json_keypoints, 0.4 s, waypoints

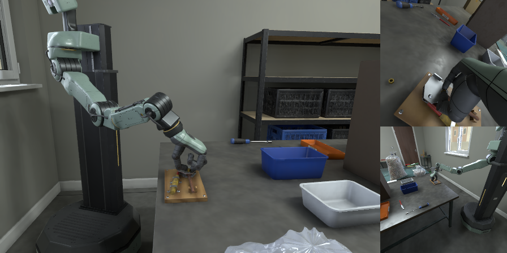R 329 705 31, -4 -10 -99, -42 90 -7, 1, tips 22 42 128, 25 69 130, 8 54 76, -13 52 68. Base. Camera 1058 903 361, -94 -26 -22, -26 96 1
{"arm": {"points": [334.1, 716.9, 150.1, 333.9, 695.4, 31.6, 325.1, 714.4, 30.0], "thumb": [21.9, 41.6, 127.7], "index": [24.6, 69.3, 130.2], "middle": [8.4, 54.1, 75.7], "ring": [-13.3, 51.9, 67.5]}, "base": [0.0, 0.0, 0.000]}

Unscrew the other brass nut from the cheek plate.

{"arm": {"points": [333.6, 715.4, 149.3, 329.5, 691.2, 31.1, 330.0, 716.3, 28.7], "thumb": [22.9, 38.7, 128.7], "index": [24.1, 73.3, 130.3], "middle": [8.4, 52.5, 82.7], "ring": [-13.3, 49.4, 73.5]}}
